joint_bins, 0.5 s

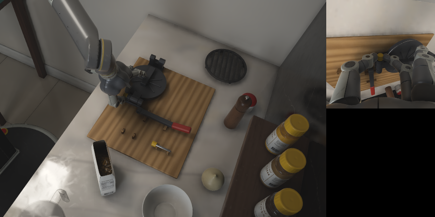R joints -92 86 -74 118 88 88 -150, 485 337 50, 16 29 -94, -7 96 28, 11, tips 0 -19 175, 30 103 174, 0 15 177, -30 95 176. Torso joints 928. Camera 787 -196 962, -14 51 -85, 88 45 12

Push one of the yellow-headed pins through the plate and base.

128 128 128 129 128 128 128 33 128 113 133 128 125 130 128 149 136 128 129 128 128
